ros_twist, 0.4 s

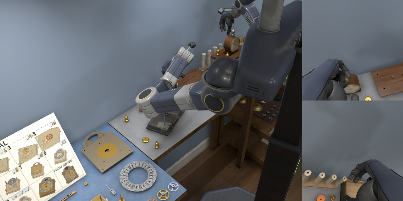R 402 -577 1062, 0 0 -100, 79 -61 0, 37, tips 15 21 124, 23 72 125, 6 73 125, -10 41 66, -22 39 59. L 484 -172 983, -4 -35 -93, -100 9 1, 25, tips 16 -19 106, 17 -74 108, 6 -43 74, -10 -40 66, -21 -39 59. Base. Camera -199 930 1889, 47 -61 -63, -82 -57 -7

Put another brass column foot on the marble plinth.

right_twist: {linear: {x: 0.000, y: 0.000, z: 0.000}, angular: {x: 0.00, y: 0.00, z: 0.00}}
right_gripper: {position: 0.037}
right_thumb: {thumb_x: 0.000, thumb_y: 0.000, thumb_z: 0.000}
right_index: {index_x: 0.000, index_y: 0.000, index_z: 0.000}
right_middle: {middle_x: 0.000, middle_y: 0.000, middle_z: 0.000}
right_ring: {ring_x: 0.000, ring_y: 0.000, ring_z: 0.000}
right_little: {little_x: 0.000, little_y: 0.000, little_z: 0.000}
left_twist: {linear: {x: -0.027, y: -0.047, z: -0.105}, angular: {x: 0.00, y: -0.04, z: 0.71}}
left_gripper: {position: 0.025}
left_thumb: {thumb_x: 0.000, thumb_y: 0.000, thumb_z: 0.000}
left_index: {index_x: 0.000, index_y: 0.000, index_z: 0.000}
left_middle: {middle_x: 0.000, middle_y: 0.000, middle_z: 0.000}
left_ring: {ring_x: 0.000, ring_y: 0.000, ring_z: 0.000}
left_little: {little_x: 0.000, little_y: 0.000, little_z: 0.000}
cmd_vel: {linear: {x: 0.000, y: 0.000}, angular: {z: 0.000}}
